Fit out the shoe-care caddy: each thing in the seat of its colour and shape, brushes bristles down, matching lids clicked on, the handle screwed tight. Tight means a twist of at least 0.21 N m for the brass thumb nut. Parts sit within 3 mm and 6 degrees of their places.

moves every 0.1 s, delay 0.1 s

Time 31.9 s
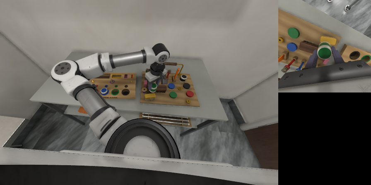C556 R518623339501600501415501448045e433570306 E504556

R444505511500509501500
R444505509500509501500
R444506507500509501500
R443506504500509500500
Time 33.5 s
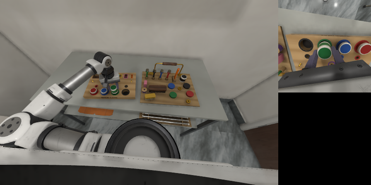C556 R454635343500600500404500474045e411582263 E504556

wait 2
R500501500
R500504500
R500506500
R500506500
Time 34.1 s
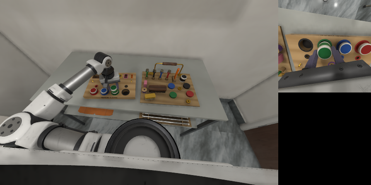C556 R454636343500600500404500474045e411582263 E504556

R500505500
R500505500
R501506500
R501506500500500499500
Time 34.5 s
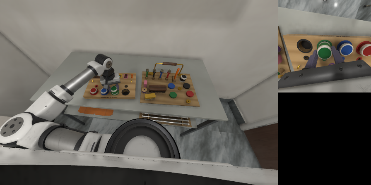C556 R454638343499600500404499474045e411583263 E504556

R500506500
R500506500
R500506500
R500505500
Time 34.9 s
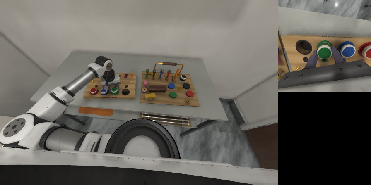C556 R454641343500600500404500474045e411585263 E504556

R500505500
R500506500
hold
hold
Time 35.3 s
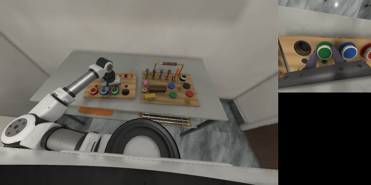C556 R454643343500600500404500474045e411586263 E504556

hold
R500500500500500500510
R500500500500500500509
hold
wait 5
